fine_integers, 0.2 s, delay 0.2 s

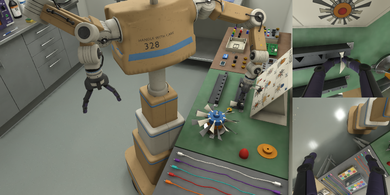R 272 -385 1167, 0 0 -100, 0 100 0, 126, tips 0 -74 146, 0 74 147. L 256 415 811, 1 -28 -96, 66 -72 22, 1, tips 0 9 146, 0 -8 147. Base. Camera 1056 -497 1809, -72 28 -63, 42 90 -8
27164,-38460,116720,1,-31395,-11,12610,0,-7439,14612,0,7364,14674,25550,41460,81099,26884,10075,-1251,59,0,943,14611,0,-777,14700,0,0,0

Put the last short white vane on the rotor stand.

27177,-38462,116717,1,-31391,-11,12610,0,-7436,14613,0,7361,14675,25575,41485,81322,26881,10072,-1253,0,0,-1420,13211,0,2679,12351,0,-1,-1
